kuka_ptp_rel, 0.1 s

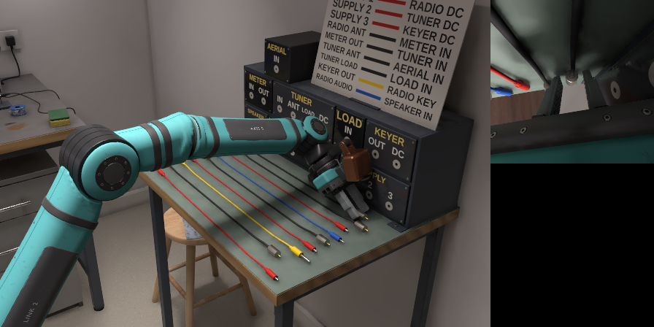R joints 6 32 72 -50 74 97, 964 -258 18, 3 -75 -67, 100 3 0, 32. Camera 15 -841 688, 62 64 -45, 72 -70 -1

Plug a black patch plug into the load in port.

PTP_REL {A1 0.04, A2 0.04, A3 -0.01, A4 0.00, A5 0.00, A6 -0.05}
GRIP(0.0)
